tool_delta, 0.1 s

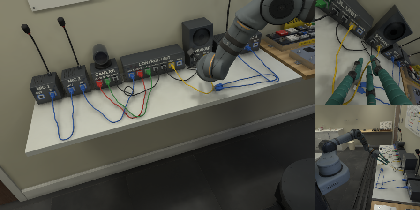R 144 552 900, 1 54 84, 1 -84 54, 29. Base. Camera 1389, -7 63 78, 99 11 0

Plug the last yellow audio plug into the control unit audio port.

R495516494498513491500 B500500500
